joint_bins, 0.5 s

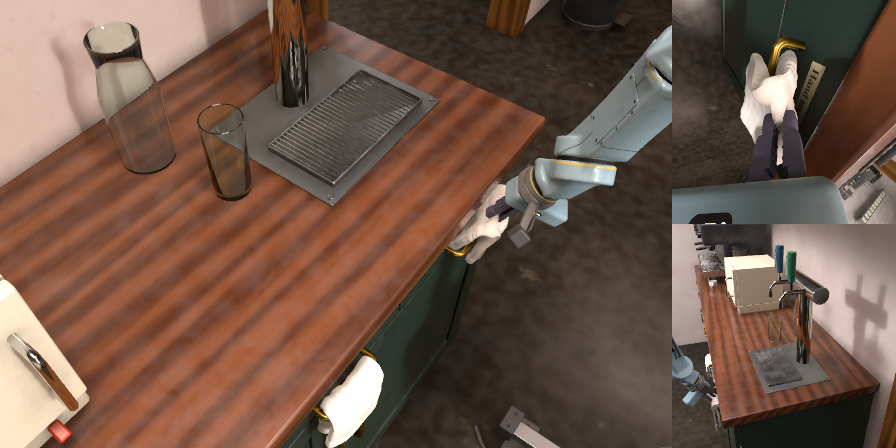R joints -2 52 -8 112 -37 -22 109, 624 -14 844, 49 10 -86, 74 47 48, 6. Torso joints 580. Base. Camera 418 683 1652, 39 -49 -78, -79 -62 0

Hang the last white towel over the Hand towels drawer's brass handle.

117 141 119 131 176 99 132 1 128 128 128 128
